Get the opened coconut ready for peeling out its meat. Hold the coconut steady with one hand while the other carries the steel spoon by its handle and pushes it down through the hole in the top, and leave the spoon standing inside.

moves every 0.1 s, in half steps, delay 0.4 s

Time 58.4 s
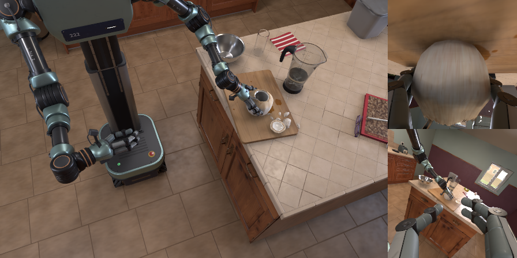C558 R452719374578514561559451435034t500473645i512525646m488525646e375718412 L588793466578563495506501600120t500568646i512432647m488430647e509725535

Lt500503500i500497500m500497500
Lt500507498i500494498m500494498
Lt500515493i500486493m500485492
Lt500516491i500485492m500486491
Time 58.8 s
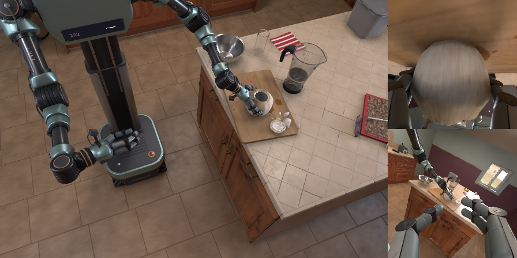C558 R452719374578514561559451435034t500473645i512525646m488525646e375718412 L588793466578563495506500600124t500569646i512430646m488428646e509725534

Lm500491494
hold
hold
L499496502
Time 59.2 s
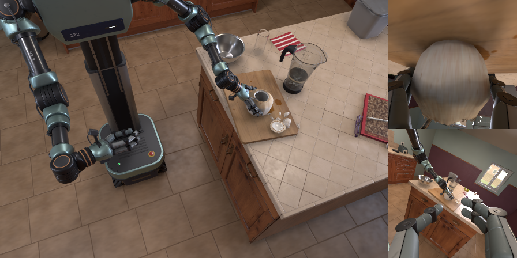C558 R452719374578514561559451436034t500473645i512525646m488525646e375718412 L588793467578563495506501600126t500577644i512424645m488421644e509725535

hold
hold
L488494501
L469488504
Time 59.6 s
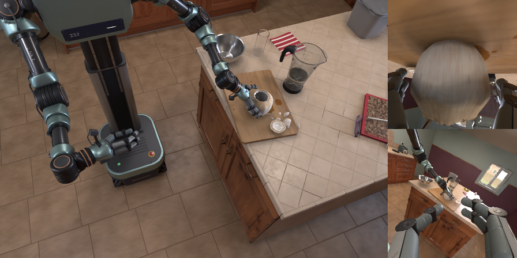C558 R452719374578514561559451436034t500473645i512525646m488525646e375718412 L588793467578563495506501600126t500589637i512412638m488412638e509725535

L448480505
L431472507
L419470508
L415468508
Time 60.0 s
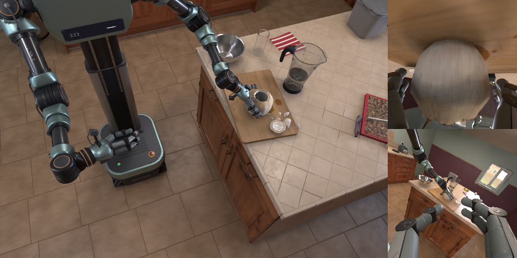C558 R452719374578514561559451436034t500473645i512525646m488525646e375718412 L588793466578563495506501600126t500589636i512412638m488412638e509725535

L420470506
L430474504
L453482505
L474490502
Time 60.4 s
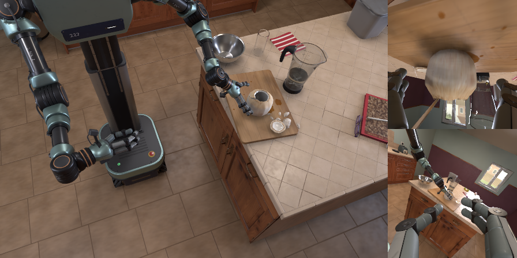C558 R452719374578514561559451436034t500473645i512525646m488525646e375718412 L574788467578563495506501600126t500589636i512412638m488412638e506723542

hold
L499498502
hold
hold
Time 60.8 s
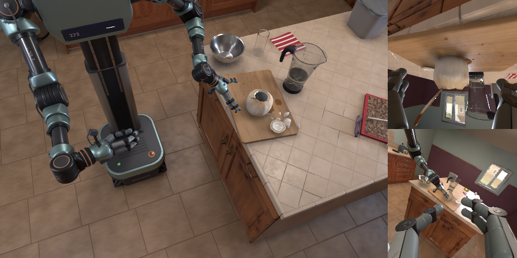C558 R451719374578514561559451436034t500473645i512525646m488525646e375718412 L560783468578563495506501600126t500589636i512412638m488412638e501724547

hold
hold
hold
hold
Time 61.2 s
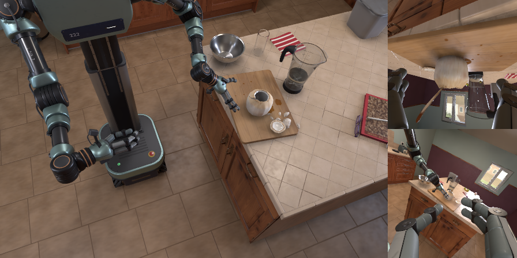C558 R452719374578514561559451436034t500473645i512525646m488525646e375718412 L559783468578563495506501600126t500589636i512412638m488412638e501724547

hold
hold
hold
hold
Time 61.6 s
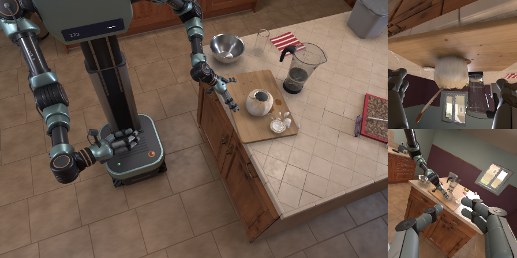C558 R452719374578514561559451436034t500473645i512525646m488525646e375718412 L559783468578563495506501600126t500589636i512412638m488412638e501724547

hold
hold
hold
hold
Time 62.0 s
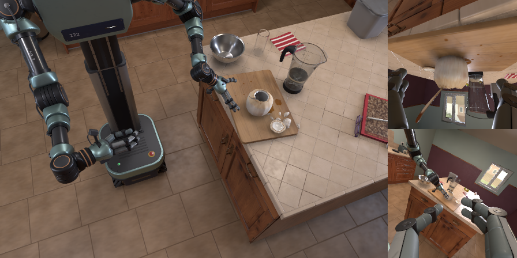C558 R452719374578514561559451436034t500473645i512525646m488525646e375718412 L559783468578563495506501600126t500589636i512412638m488412638e501724547

done
